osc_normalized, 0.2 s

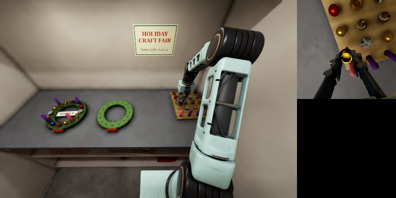R 556 -113 120, 0 0 -100, 1 -100 0, 26. Base. Camera 1 134 726, 70 0 -72, -1 -100 0

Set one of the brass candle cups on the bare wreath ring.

[-0.029, 0.101, 0.230, 0.000, 0.000, 0.000, 0.75, 0.000, 0.000, 0.000]
